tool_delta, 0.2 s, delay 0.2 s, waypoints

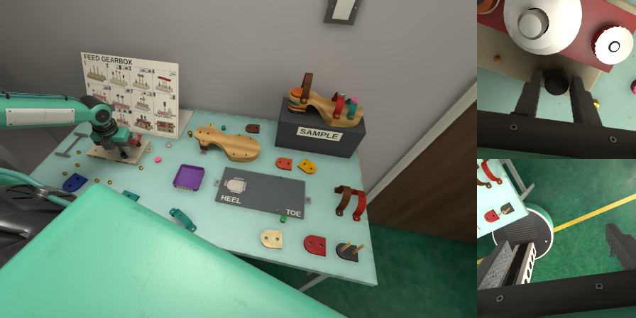R 569 137 130, 0 100 0, 89 0 -46, 110. L -423 621 507, -1 100 4, 100 1 -2, 33. Base. Head 27 52. Camera 659, 0 79 61, 100 0 0

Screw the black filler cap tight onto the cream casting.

R500501500500500500500 L500500500500500396500 B500500500 E496500
